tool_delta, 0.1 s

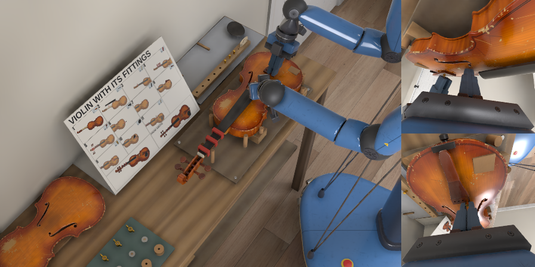R 213 1408 1228, -24 93 -29, 80 2 -60, 6. L 163 1421 1172, -11 70 71, -99 0 -15, 0. Base. Camera 2378, -2 82 57, 100 2 0

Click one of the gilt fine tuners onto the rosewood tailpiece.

R502499506500500500494 L507499505501502500500 B500500500
